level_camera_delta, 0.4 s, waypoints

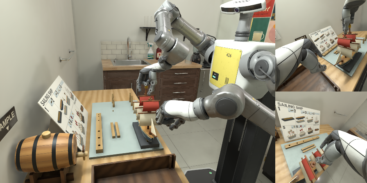R 38 268 764, -17 98 -8, -72 -7 69, 23, tips 14 23 135, 17 78 136, 7 47 80, -11 43 71. L 108 318 555, -21 88 42, 92 32 -21, 20, tips 14 -26 134, 16 -76 136, 7 -47 80, -11 -43 71. Base. Camera 536, 1 34 94, 100 -2 0

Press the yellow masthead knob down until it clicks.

R498507505500504500499t500500500i499500500m500500500r500500500 L500500500500500500499t500500500i500501500m500500500r500500500 B500500500
